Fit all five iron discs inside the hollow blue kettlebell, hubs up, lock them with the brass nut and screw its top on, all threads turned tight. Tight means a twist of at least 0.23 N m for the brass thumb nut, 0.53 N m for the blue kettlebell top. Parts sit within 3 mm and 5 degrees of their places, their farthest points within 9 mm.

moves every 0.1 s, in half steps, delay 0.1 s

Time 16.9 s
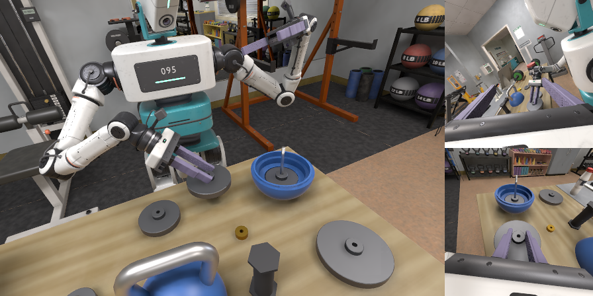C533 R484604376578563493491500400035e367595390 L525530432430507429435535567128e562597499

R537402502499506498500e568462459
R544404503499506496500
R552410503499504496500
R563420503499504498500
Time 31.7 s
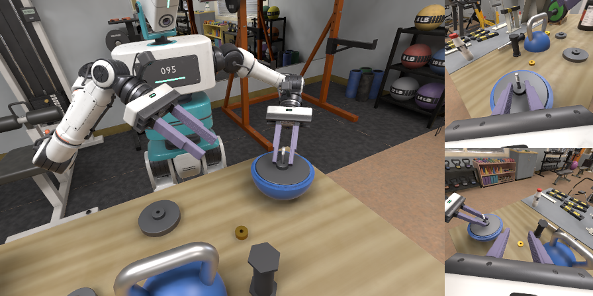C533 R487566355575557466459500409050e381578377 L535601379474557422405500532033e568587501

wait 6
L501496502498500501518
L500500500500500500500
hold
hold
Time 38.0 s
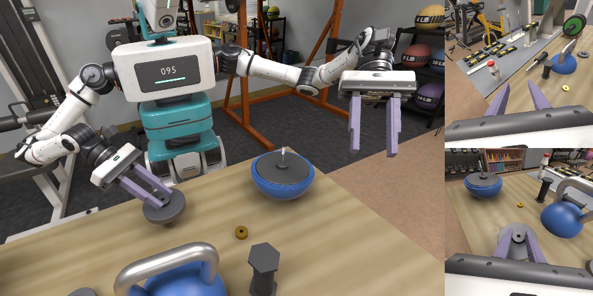C533 R455604357574562474466500406035e340590404 L567566340473558423406500533051e574568454

R550406514499496498500
R554408515499496498500
R561412516
R566418519497496499500
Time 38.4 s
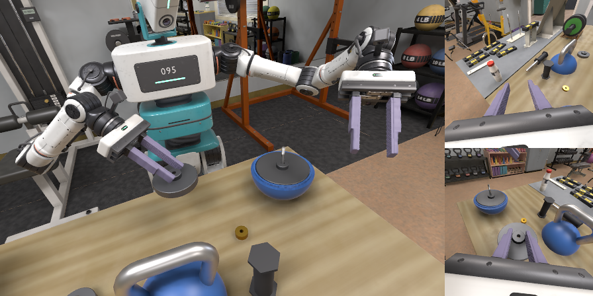C533 R467585360574562476469501405035e354586390 L567566340473558423406500533051e574568454

R573426521497496499500
R580436522499496496500
R588450526499496496500
R594462526499494498500
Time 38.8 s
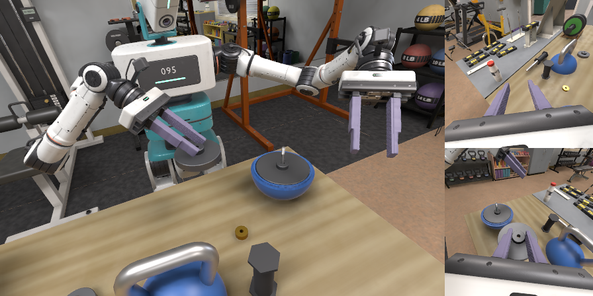C533 R481572364575562478471500404035e373578379 L567566340473558423406500533051e574568454

R597476527
R597486527499496498500
R597494527499496496500
R597500527499496496500
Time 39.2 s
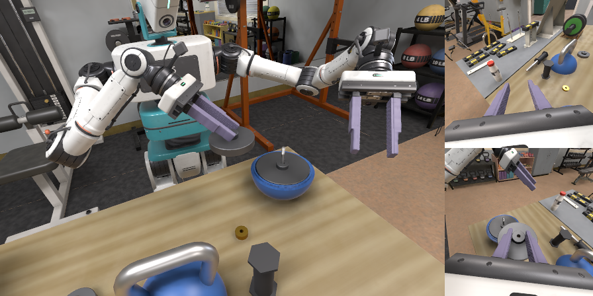C533 R505567371576562480475500403035e394572375 L567566340473558423406500533051e574568454

R597510527499496498500e580498516
R594516526
R587526524499498498500
R575532520499496498500
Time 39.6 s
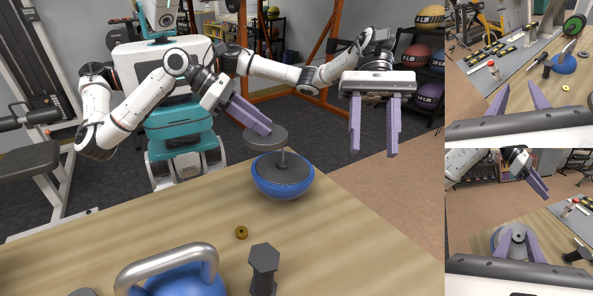C533 R526570377576562482477500403035e412570378 L567566340473558423406500533051e574568454

R554530515
R533522509
R512510504
hold
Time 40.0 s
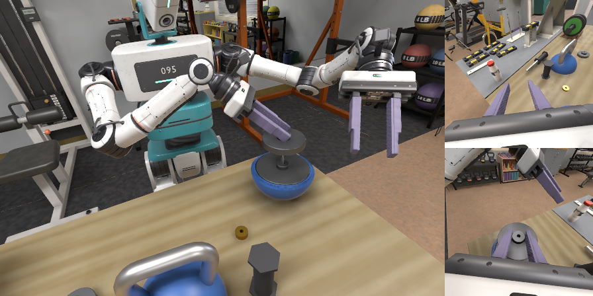C533 R537577380577562483479500402035e420571382 L567566340473558423406500533051e574568454

hold
hold
R500496500
R500496500499500498500
hold
